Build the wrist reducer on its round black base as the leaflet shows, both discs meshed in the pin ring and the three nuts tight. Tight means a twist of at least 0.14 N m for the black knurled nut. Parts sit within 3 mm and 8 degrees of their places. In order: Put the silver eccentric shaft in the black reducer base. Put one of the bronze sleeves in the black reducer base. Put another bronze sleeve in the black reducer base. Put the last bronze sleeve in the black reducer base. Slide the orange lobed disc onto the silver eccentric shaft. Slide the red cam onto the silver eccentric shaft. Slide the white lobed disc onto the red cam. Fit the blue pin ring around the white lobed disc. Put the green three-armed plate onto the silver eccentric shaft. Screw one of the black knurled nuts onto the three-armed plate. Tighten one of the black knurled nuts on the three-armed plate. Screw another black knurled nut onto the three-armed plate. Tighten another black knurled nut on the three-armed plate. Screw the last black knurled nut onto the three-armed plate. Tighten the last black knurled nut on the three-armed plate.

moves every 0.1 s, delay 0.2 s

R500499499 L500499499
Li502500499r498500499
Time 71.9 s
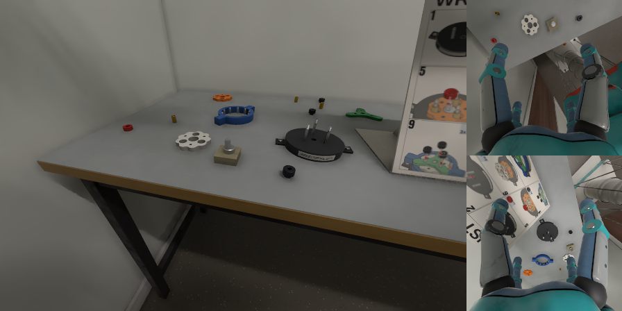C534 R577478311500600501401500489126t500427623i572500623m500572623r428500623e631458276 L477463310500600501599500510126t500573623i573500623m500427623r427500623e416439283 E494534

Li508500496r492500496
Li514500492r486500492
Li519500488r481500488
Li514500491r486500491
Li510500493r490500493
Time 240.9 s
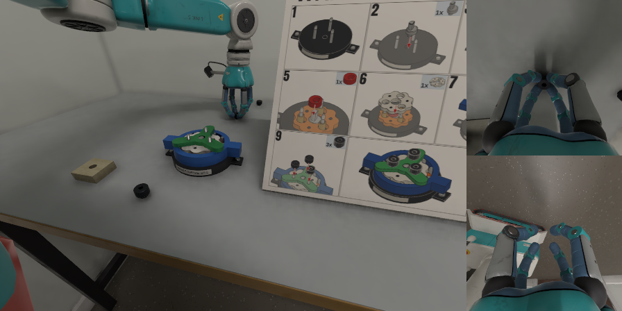C534 R555643124500600500412500452030t500478623i521500623m500522623r479500623e588526132 L504546372500600500460500591015t500514623i515500623m500486623r486500623e440485337 E534534

hold
hold
L500491500r518500490
L500481500
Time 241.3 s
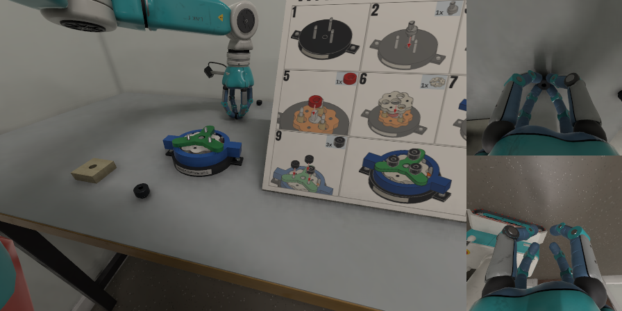C534 R555643124500600500412500452030t500478623i521500623m500522623r479500623e588526132 L504546371500600500460500592014t500514623i514500623m500486623r487500623e440485337 E534534

L499469497500499500500
L497462492500497500500
L492464479500492500500
L487470464500487499500
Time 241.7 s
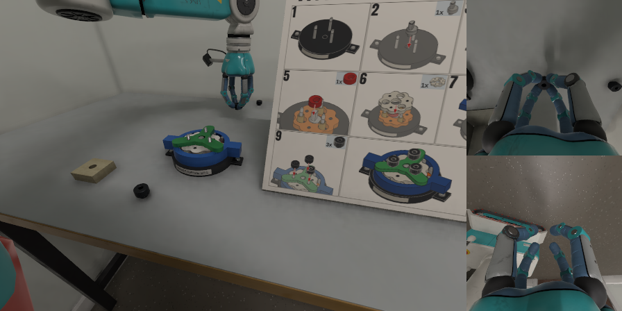C534 R555643124500600500412500452030t500478623i521500623m500522623r479500623e588526132 L503536371500600500459500591014t500514623i514500623m500486623r487500623e439481338 E534534

L482482452500482499500e467488498
L479493445499479500500e468493496
L478499442499479500500
L479500444499479500500
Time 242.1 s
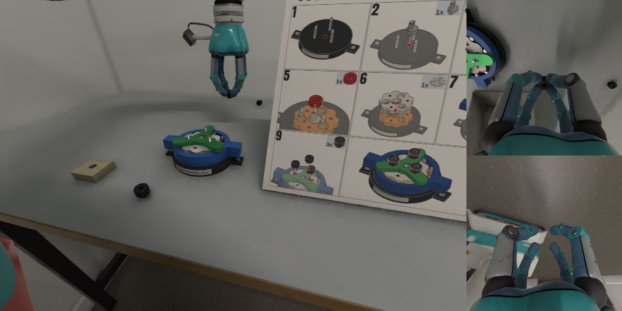C534 R555643124500600500412500452030t500478623i521500623m500522623r479500623e588526132 L497526354501600501440500580014t500514623i514500623m500486623r487500623e427475338 E534534

L482502452499482500500
L486504461500486500500
L491508476499491500500
L496510488499496500500
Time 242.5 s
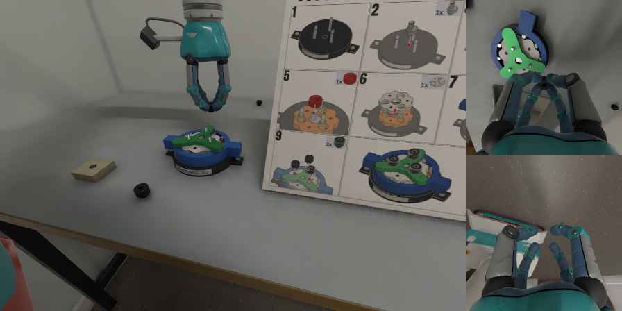C534 R555643124500600500412500452030t500478623i521500623m500522623r479500623e588526132 L489527331501600501419500559014t500514623i514500623m500486623r487500623e416474335 E534534

L499507496
hold
hold
hold
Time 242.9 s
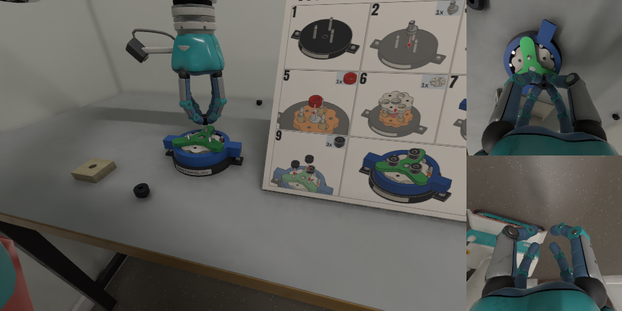C534 R555643124500600500412500452030t500478623i521500623m500522623r479500623e588526132 L487530326501600501416501554014t500514623i514500623m500486623r487500623e414476334 E534534

hold
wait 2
L499501500500493500500
L499504500500488500500
L500505499500491500500
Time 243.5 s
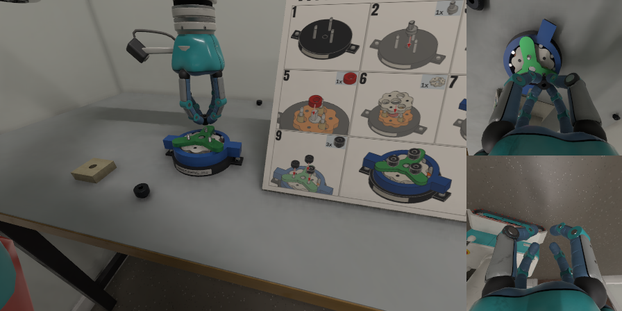C534 R555643124500600500412500452030t500478623i521500623m500522623r479500623e588526132 L487530326501600501416501555014t500514623i514500623m500486623r487500623e414476334 E534534

L500504499
L500503500
L500503500
hold
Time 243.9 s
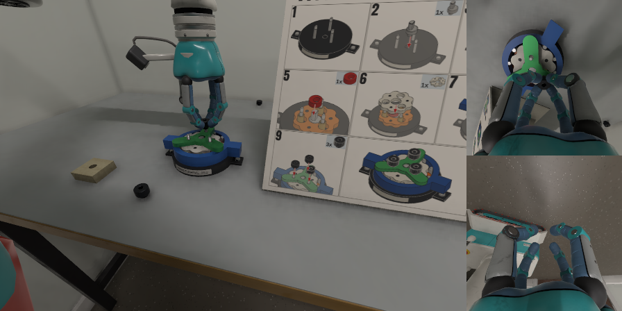C534 R555643124500600500412500452030t500478623i521500623m500522623r479500623e588526132 L487532326501600501410501544014t500514623i514500623m500486623r487500623e414477334 E534534

hold
hold
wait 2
L500500500500525500500
L500500500500550500500
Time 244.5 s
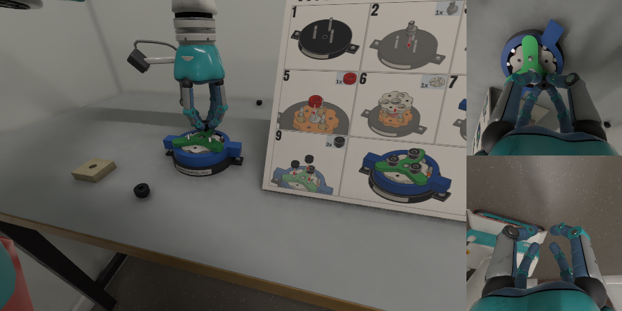C534 R555643124500600500412500452030t500478623i521500623m500522623r479500623e588526132 L487533326501600501410501544014t500514623i514500622m500486623r487500623e414478334 E534534

L500500500500558501500
L500500500500559501500e502495501
L500500500500560500500t500488494m499519489
L500500500500560500500
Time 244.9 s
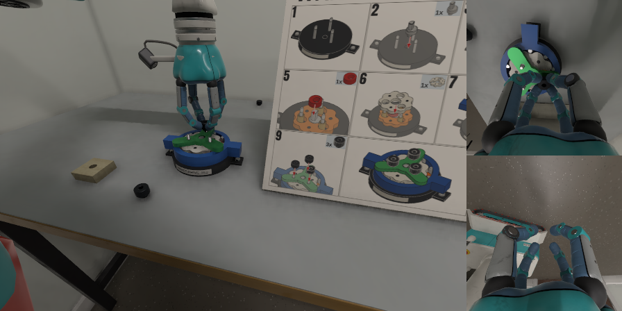C534 R555643124500600500412500452030t500478623i521500623m500522623r479500623e588526132 L487533327501600501449500586014t500514623i514500622m500486623r487500623e414477334 E534534

L500500500500559500500
L500500500500559500500
L500499500500559500500
L500499500500560500500e500494501
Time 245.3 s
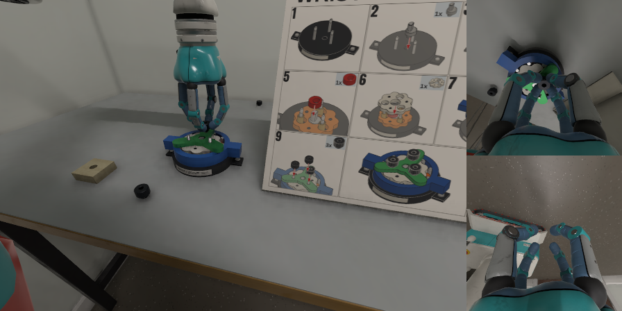C534 R555643124500600500412500452030t500478623i521500623m500522623r479500623e588526132 L487534326501600500536499593014t500514623i514500622m500486623r487500623e415476335 E534534

L500500500500559500500
L500500500500559500500
L500500500500559500500
L500500500500559500500
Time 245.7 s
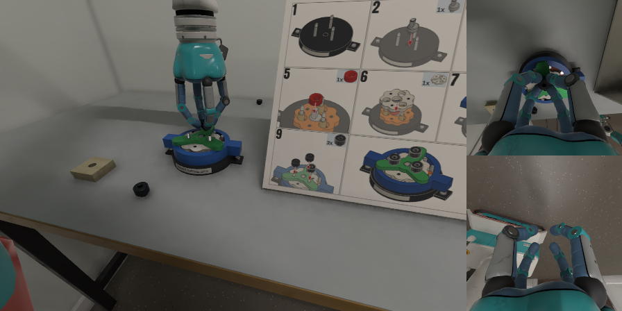C534 R555642124500600500412500452030t500478623i521500623m500522623r479500623e589525132 L487533326501600501595499530014t500513623i514500622m500486623r487500623e415473335 E534534

L500500500500559500500
L500500500500559500500e499495500
L500500500500559500500
L500500500500558500500
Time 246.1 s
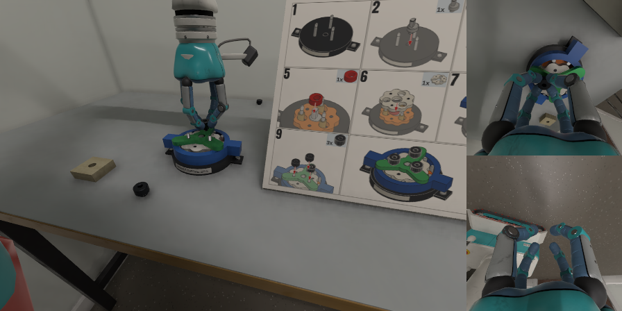C534 R555642124500600500412500452030t500478623i521500623m500522623r479500623e589525132 L487533326501600501583500444014t500514623i514500622m500486623r487500623e415473335 E534534

L500500500500559500500m499519489
L500500500500559501500m499519489
L500500500500559501500m499519489
L500500500499560500500m499519489
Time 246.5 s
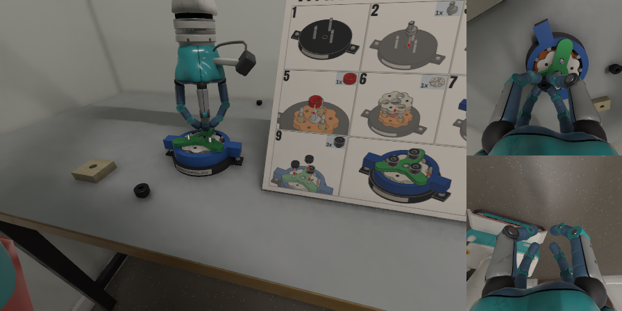C534 R555643124500600500412500452030t500478623i521500623m500522623r479500623e588526132 L487533326501600501508501400014t500514623i514500622m500486623r487500623e415472335 E534534

L500499500499559500500m499519489
L500500500500558500500m499519489e501497500
L500500500500559500500m499519489
L500499500500554500500m499519489
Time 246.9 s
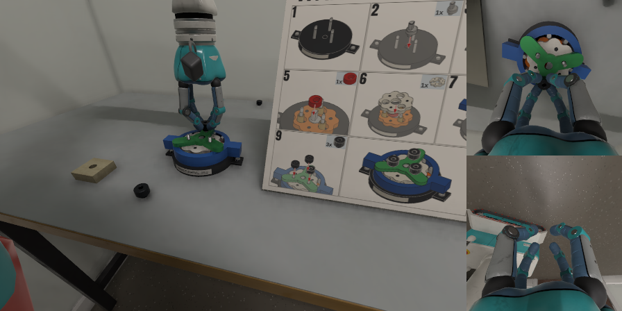C534 R555643124500600500412500452030t500478623i521500623m500522623r479500623e588526132 L487533326501600500427501431014t500514623i514500622m500486623r487500623e415472335 E534534

L500500500500534500500m498519489
Lm498519489
L500499500500502500500m498519489
Lm498519489
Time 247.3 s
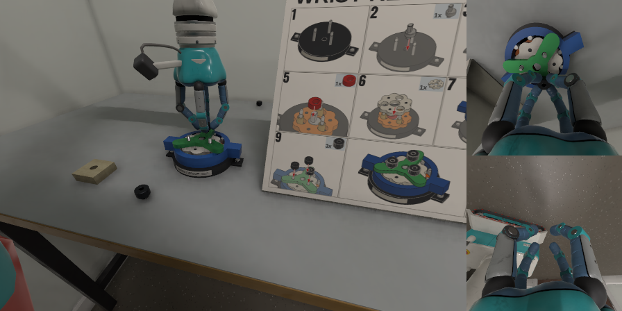C534 R555644124500600500412500452030t500478623i521500623m500522623r479500623e588526132 L487534326501600500400501498014t500514623i514500622m500487623r487500623e415471335 E534534

Lm498519489
L500500500501499500500t500491495i487500493m499514492r514500493
L500500500500494500500t500497499i495500498m500505498r505500498
L500499500500486500500t500501500i501500500m500499500r499500500
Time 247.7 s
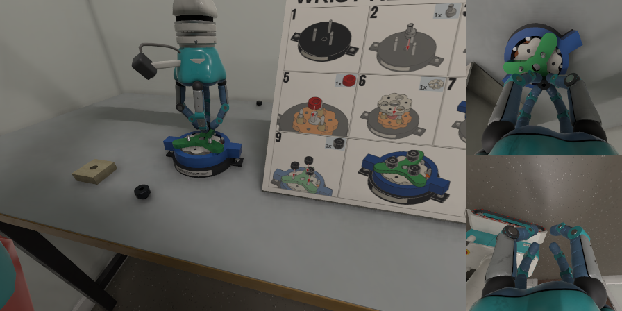C534 R555644124500600500412500452030t500478623i521500623m500522623r479500623e588526132 L487534326501600500400501499014t500514623i514500622m500487623r487500623e415471335 E534534

L500499500500468500500t500502500i502500500m500498500r498500500
L500498499500451500500t500503500i503500500m500497500r497500500e502500500
L500498499500444500500t500504500i504500500m500496500r496500500
L500498500500443500500
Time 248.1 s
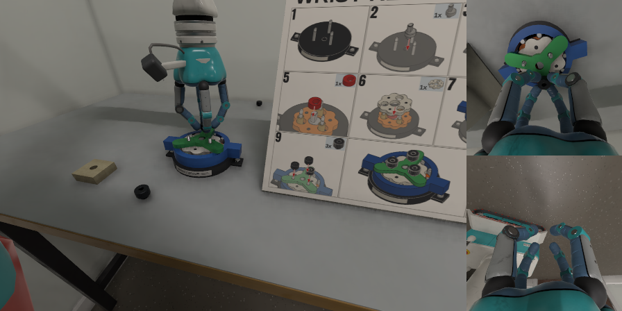C534 R555644124500600500412500452030t500478623i521500623m500522623r479500623e588526132 L487534326501600501407501464019t500516623i516500623m500484623r485500623e415472335 E534534

L500498500500442500500i501500500m500497500r497500500
L500498500500442499500i501500500
L500498499500443499500e499499500
L499498499500442500500
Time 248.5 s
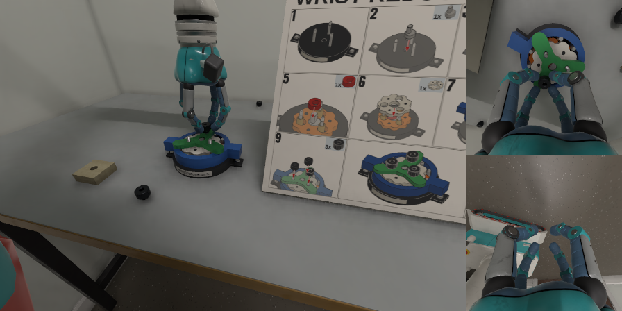C534 R555644124500600500412500452030t500478623i521500623m500522623r479500623e587526132 L487534326501600501468501405026t500520623i519500623m500481623r481500623e415473335 E534534

L500498500500442500500
L500499501500442500500
L499500500500442500500
L500499499500442500500
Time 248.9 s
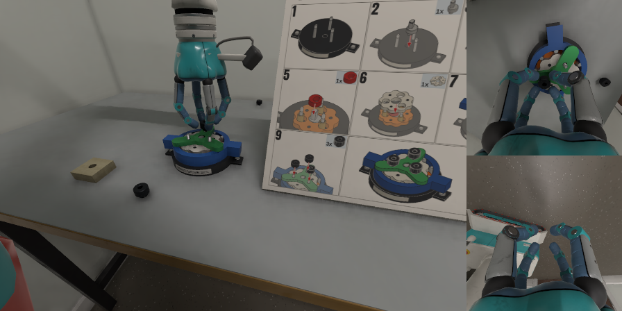C534 R555643124500600500412500452030t500478623i521500623m500522623r479500623e588526132 L487532326501600501552500415026t500520623i520500623m500480623r480500623e415472335 E534534

L500498499500443500500
L500499500500442500500e500500500
L500499500500442500500
L500499500501442500500
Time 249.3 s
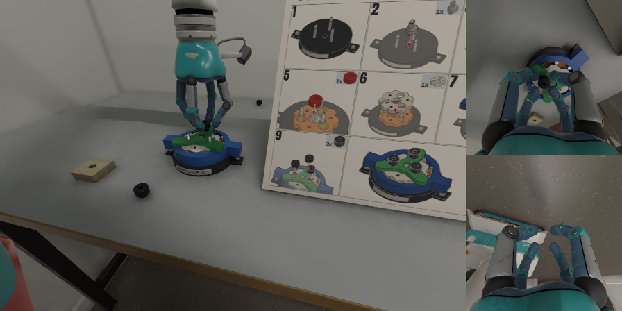C534 R555643124500600500412500452030t500478623i521500623m500522623r479500623e588526132 L487533326501600500599499486026t500520623i520500623m500480623r480500623e415473335 E534534

L500499500501442500500
L500499500500442500500
L500499499500442500500
L499499499500442500500
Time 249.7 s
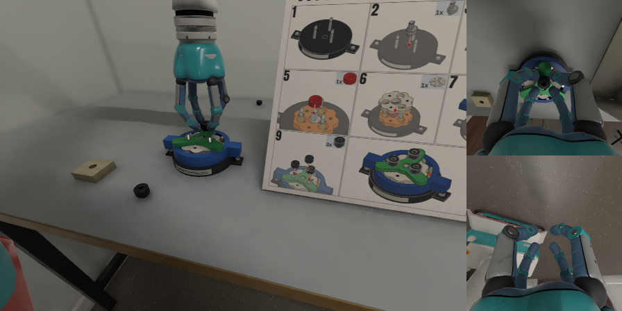C534 R555643124500600500412500452030t500478623i521500623m500522623r479500623e588526132 L487533327501600501574499568026t500520623i520500623m500480623r480500623e415474335 E534534

L499499500500442500500e498499500
L500500500500443500500
L501500500500443500500
L500500500500442500500
